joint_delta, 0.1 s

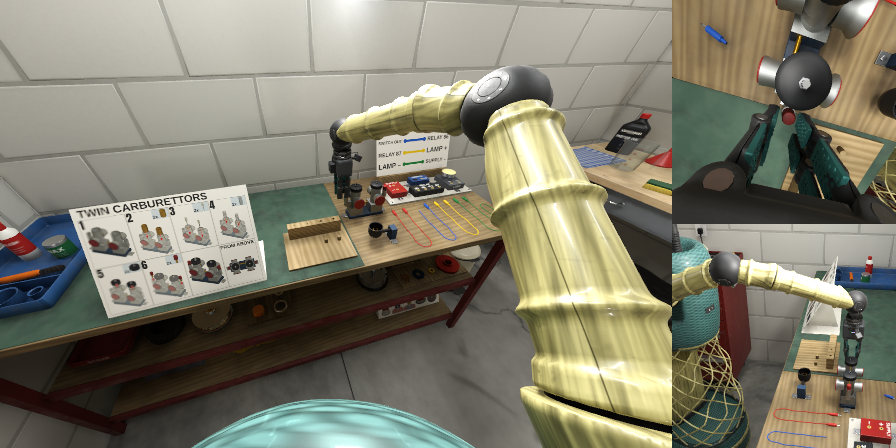R joints 119 4 42 65 138 68 109, 917 23 122, 2 -1 -100, -94 -33 -1, 25. Torso joints 595. Camera 136 4 591, 77 4 -63, 6 -100 0

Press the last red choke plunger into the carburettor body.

R501501500502500500500500
